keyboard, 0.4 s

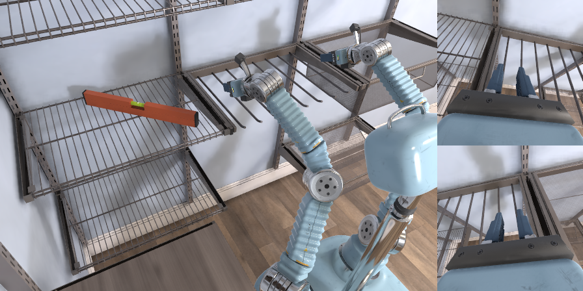R 417 617 1161, -40 49 78, 89 0 45, 30. L 44 617 958, -40 50 77, 89 0 46, 30. Camera 1685, 0 68 73, 100 0 0

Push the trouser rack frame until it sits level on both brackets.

R> d2 r2 s7 L> d4 r3 s6
